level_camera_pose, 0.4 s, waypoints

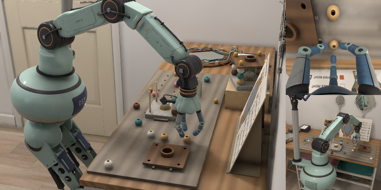R 138 798 1406, -1 100 0, 72 1 69, 38, tips 0 -27 147, 23 14 147, -24 14 147. Base. Camera 1640, -1 42 91, 100 3 0
R534700601499600500572501569038t500500500i500500500m500500500 B500500500

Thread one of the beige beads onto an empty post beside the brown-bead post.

R535707602499600500572501569027t500505499i495497500m504498499
